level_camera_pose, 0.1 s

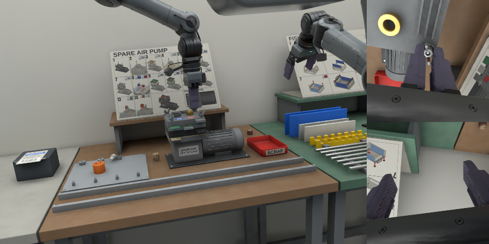R 429 133 1179, -2 79 61, -91 23 -34, 94. L 23 218 1114, 1 100 1, -18 -1 98, 13. Base. Camera 1268, -2 24 97, 100 9 0
R607533545498579561409523466094 L506555529501600501482499598013 B500500500

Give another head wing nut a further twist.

L506555529501600500522499598013
